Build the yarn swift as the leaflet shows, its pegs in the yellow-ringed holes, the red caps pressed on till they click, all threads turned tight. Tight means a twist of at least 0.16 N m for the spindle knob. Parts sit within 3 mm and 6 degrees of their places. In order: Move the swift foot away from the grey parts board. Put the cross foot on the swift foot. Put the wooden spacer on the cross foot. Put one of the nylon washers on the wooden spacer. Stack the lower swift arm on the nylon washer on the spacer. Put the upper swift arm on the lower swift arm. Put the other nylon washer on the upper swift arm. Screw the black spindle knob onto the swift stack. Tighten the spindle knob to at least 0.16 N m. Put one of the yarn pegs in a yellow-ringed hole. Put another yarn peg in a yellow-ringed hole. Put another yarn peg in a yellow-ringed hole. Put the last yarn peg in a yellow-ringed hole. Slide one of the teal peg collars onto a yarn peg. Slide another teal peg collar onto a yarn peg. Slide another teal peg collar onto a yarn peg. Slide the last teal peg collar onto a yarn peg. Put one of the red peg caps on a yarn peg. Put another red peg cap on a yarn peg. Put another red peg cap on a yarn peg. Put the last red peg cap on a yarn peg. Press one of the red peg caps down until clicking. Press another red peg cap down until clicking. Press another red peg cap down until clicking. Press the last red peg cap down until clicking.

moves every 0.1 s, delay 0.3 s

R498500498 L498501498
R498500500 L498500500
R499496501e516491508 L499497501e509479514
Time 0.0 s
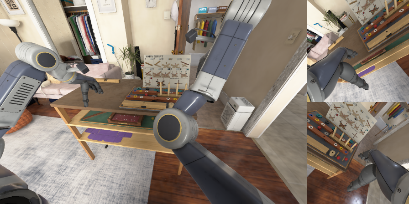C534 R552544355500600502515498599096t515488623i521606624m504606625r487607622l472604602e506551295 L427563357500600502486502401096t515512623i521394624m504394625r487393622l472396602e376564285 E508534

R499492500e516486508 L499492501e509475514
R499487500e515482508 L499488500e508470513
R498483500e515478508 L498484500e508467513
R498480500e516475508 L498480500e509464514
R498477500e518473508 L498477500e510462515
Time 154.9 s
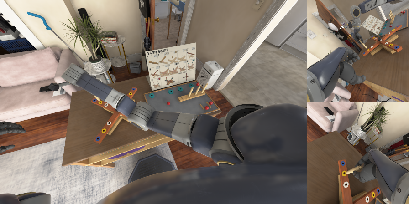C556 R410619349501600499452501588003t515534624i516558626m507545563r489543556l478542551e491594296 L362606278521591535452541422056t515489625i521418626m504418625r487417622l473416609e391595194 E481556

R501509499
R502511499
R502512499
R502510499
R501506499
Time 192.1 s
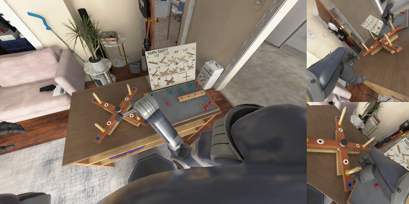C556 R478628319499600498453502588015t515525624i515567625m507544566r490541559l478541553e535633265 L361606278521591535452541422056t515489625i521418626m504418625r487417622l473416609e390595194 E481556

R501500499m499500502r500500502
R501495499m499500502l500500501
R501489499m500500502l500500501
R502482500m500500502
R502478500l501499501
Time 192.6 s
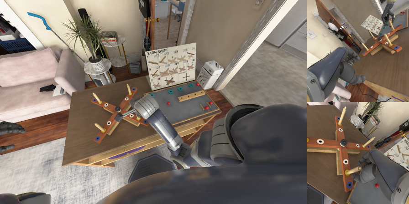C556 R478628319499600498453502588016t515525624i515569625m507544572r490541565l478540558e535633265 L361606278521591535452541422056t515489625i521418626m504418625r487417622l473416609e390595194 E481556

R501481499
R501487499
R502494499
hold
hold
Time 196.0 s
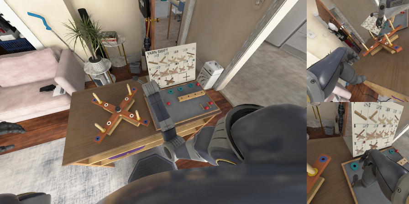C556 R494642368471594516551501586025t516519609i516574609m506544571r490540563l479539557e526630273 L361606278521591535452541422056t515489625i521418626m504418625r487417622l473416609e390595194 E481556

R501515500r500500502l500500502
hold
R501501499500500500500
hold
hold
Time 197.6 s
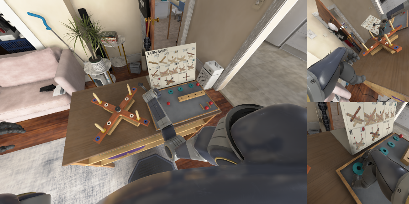C556 R497666377471592526566500575025t517519607i517574608m506544574r490540566l478539560e528631272 L361606278521591535452541422056t515489625i521418626m504418625r487417622l473416609e390595194 E481556

R501502500t500501499i501497498m500500498r500500498l500500498
Rt500504499i501495498m500500497r500500497l501500497
Rt500505499m500500497r500500497
Rt500506499i501494499m500500497r500500497l501501497
Rt500504499i500495499m500500497r500500497
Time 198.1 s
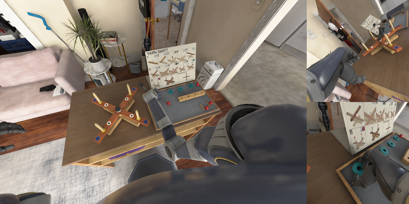C556 R497666377471592525566500575022t517520606i517571607m506544573r490540565l478539559e528631272 L361606278521591535452541422056t515489625i521418626m504418625r487417622l473416609e390595194 E481556

Rt500502500i500497500m500500497r500500497l500500498
R501497500t500503499i500496499m500500497r500500497l500500498
R501490500t500504499i501495499m500500497r500501498l500500498
R501479500t500502499i501496499l500501499e491497502
R501467500r499502499
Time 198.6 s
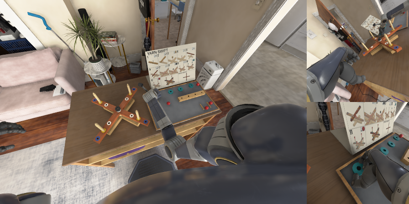C556 R497666377471592525566500575021t517521607i517571608m506544568r490540560l479540555e528631273 L361606278521591535452541422056t515489625i521418626m504418625r487417622l473416609e390595194 E481556

R500455499m500500501r499501500
R499446498
R494442497500499500500
R485443494500497500500t500503499i500495498
R474449490500495500500t500504499m500501499r500500499l500500499
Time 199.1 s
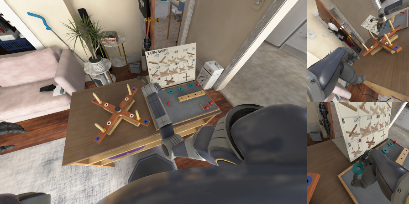C556 R497648377470592526566500575021t517522607i517571608m506544566r490542558l478541553e525630274 L361606278521591535452541422056t515489625i521418626m504418625r487417622l473416609e390595194 E481556

R462458485500493500500i501494498m500501498r500501498l500501499
R453470482499491500500i501495499m500500497l500501498
R448482480499489500500t500502499i501497499m500500499l501500500
R445490479500489500500m500500501r500500501
R444493478500489501500
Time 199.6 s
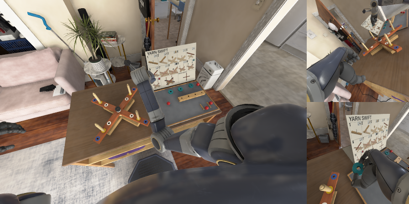C556 R483621372468592523559500581021t517522607i517571608m506545565r490542557l478541552e513623281 L361606278521591535452541422056t515489625i521418626m504418625r487417622l473416609e390595194 E481556

R444494478500489501500i500495498
R443495478500489500500t499503499
R443495478500489500500t500504499i501494498m500500499r500500499
R443495478500489501500m500500498l500500499e476479496
R446497479500489501500t500505499i501493498r500501498
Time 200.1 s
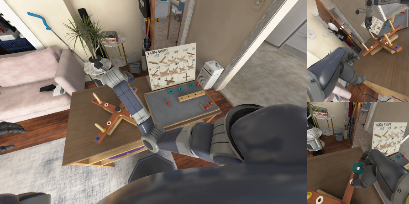C556 R451615360465592515541501591021t517522606i517571608m506545565r490542558l479541553e503617280 L361606278521591535452541422056t515489625i521418626m504418625r487417622l473416609e390595194 E481556

R450499480500490501500l500501499
R462504485500492501500m500500499
R479510491t500506498
R493511496500498500500
Rt500505498i501494498
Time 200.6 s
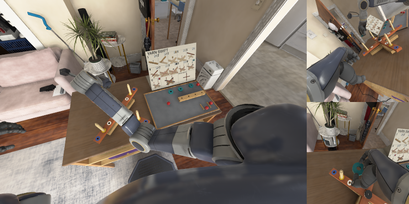C556 R421614349462592508523501597021t517522607i517571608m506545563r490543556l478542551e493607279 L362607278521591535452541422056t515489625i521418626m504418625r487417622l473416609e391595194 E481556

R502502500500500501500t500502499i501496499
Rm500500502r500499501l501499501
Rm500500503r500499502l501499502
Rr500499502
hold
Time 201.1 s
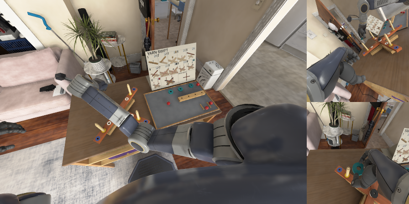C556 R417617347462592507520501598021t517522607i517571608m506545563r490543556l478542551e491606278 L362606278521591535452541422056t515489625i521418626m504418625r487417622l473416609e390595194 E481556

R502500499
R503500499
R502500499
hold
hold
R495501501
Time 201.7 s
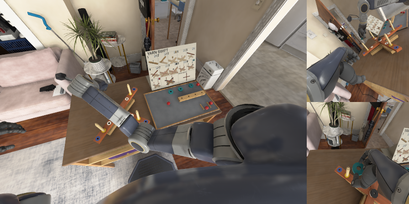C556 R418617347461592507520501598021t517522607i517571608m506545566r490542558l479541553e492607278 L362606278521591535452541422056t515489625i521418626m504418625r487417622l473416609e391595194 E481556

R488503502501500500500
R484504504
R483506504502500500500
R488508502
R495510500
R500510499
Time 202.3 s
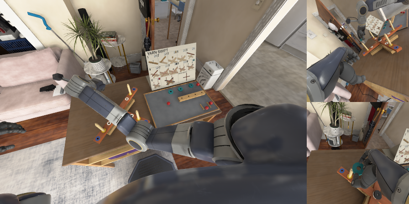C556 R413618349462592507520500598021t517522607i517571608m506545566r490542558l479541553e489603280 L362606278521591535452541422056t515489625i521418626m504418625r487417622l473416609e390595194 E481556

R502510499
R502510499
R501510500
R501509500
R502509499
